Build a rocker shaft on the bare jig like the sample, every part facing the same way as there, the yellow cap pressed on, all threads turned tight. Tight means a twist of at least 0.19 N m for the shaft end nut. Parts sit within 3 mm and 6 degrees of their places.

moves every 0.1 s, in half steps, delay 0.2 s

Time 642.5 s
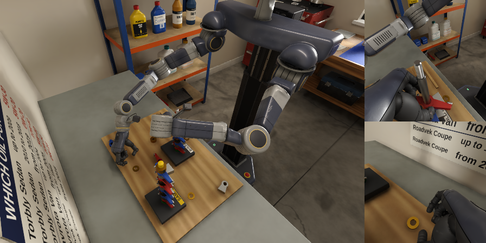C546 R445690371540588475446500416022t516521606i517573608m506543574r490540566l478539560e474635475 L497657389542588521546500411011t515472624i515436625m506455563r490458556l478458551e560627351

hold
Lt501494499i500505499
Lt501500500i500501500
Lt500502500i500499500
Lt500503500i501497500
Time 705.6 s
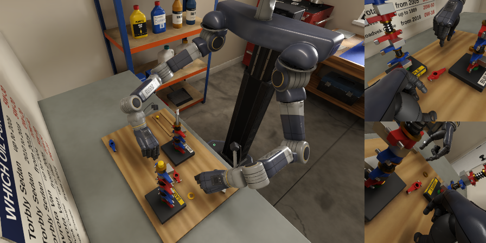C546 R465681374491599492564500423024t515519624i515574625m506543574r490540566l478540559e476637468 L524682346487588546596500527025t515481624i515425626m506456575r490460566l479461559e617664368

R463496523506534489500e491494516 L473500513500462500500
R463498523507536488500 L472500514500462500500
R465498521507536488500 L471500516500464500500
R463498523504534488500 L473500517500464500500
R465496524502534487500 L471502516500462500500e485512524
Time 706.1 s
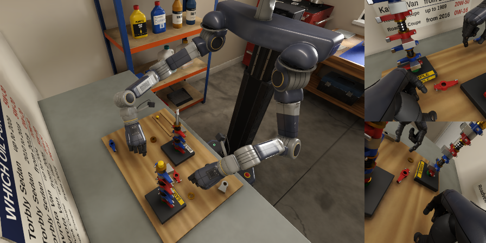C546 R455680380500600500535500406024t515519624i515574625m506543574r490540566l478540559e475636473 L515682349472588538581500559025t515481624i515425626m506456575r490460566l479461559e614670378

R465498524502536487500 L468504516500462500500e481510519
R465500524501534488500 L468504516500464500500e478508513
R463500523501534488500 L468506516500468500500e478504506
R463498523500536487500 L469508515499474502500e480500497
R464498525500536487500 L480504510499486502500e486500495
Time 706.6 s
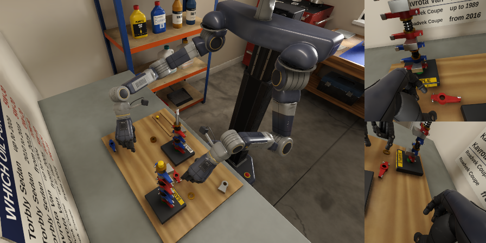C546 R446680385512599500506499400024t515519624i515574625m506543574r490540566l478540559e474637477 L507683352462588528559500581025t515481624i515425626m506456575r490460566l479461559e610673382

R464500525500534487500
R464500525497534488500
R465500524497534488500
R464502525497534488500
R463502527494536488500e499502522
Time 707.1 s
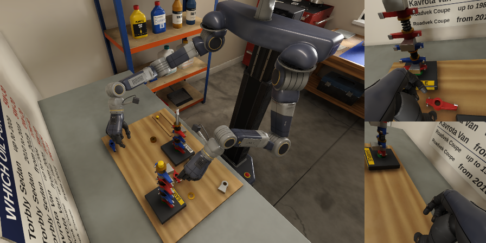C546 R435680391524597492469500405024t515519624i515574625m506543574r490540566l478540559e474639483 L503684353459588524551500586025t515481624i515425626m506456575r490460566l479461559e607673382

R461502529493536490500
R461502529493534490500
R460504527493534490500
R459506529493536490500
R457508531492536491500
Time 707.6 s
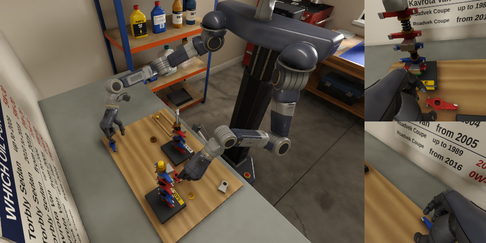C546 R424681398530593477440500420024t515519624i515574625m506543574r490540566l478540559e475641489 L503684354459588524551500586025t515481624i515425626m506456575r490460566l479461559e607673383

R456508532492534491500
R461510529492524494500
R467510525495516496500
R479506515 L503500500
hold
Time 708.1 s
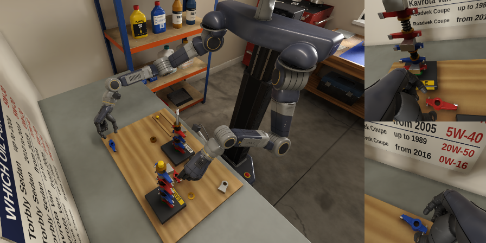C546 R412684405529588463421500439024t515519624i515574625m506543574r490540566l478540559e476643492 L503684354459588524551500586025t515481624i515425626m506456575r490460566l479461559e607673383

hold
hold
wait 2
R504498501 L503500500
L503500500501500498500
L503500500
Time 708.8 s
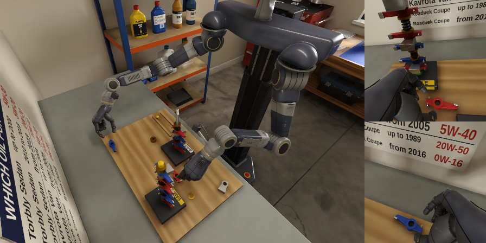C546 R411684406529588463421500439024t515519624i515574625m506543574r490540566l478540559e476643492 L503684353459588524551500586025t515481624i515425626m506456575r490460566l479461559e607673383

hold
hold
R503498500 L485524504499498502500
L471546506
L471548509500498500500
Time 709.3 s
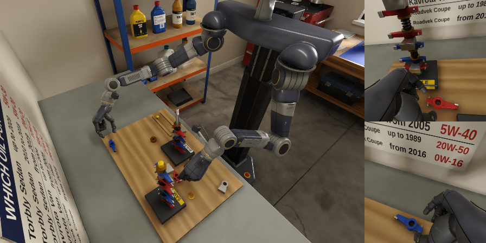C546 R411684406529588463421500439024t515519624i515574625m506543574r490540566l478540559e476643492 L502686353460588524551500586025t515481624i515425626m506456575r490460566l479461559e606673383

L481538509
L492528507
L499518504
hold
hold
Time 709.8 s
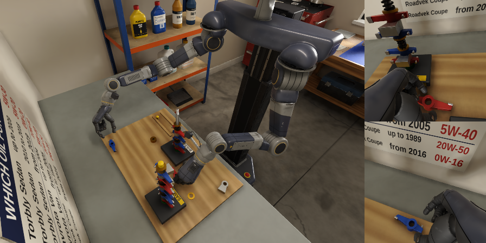C546 R411684406529588463421500439024t515519624i515574625m506543574r490540566l478540559e476643492 L497695355460588524550500587025t515481624i515425626m506456575r490460566l479461559e605673384

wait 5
Lt500495500i500506500
hold
Lt500495500i500506500
Lt500496500i500506500
Lt500496500i500506500
